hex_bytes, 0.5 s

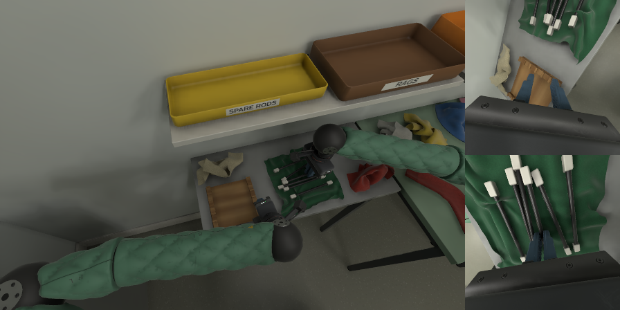R 263 724 367, 0 100 0, -36 0 93, 6. L 79 675 220, -8 79 61, 37 59 -71, 34. Base. Camera 748, -2 85 52, 100 3 0

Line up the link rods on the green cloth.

82D7FD7FE800800800F70800800800800800800B0A800800800
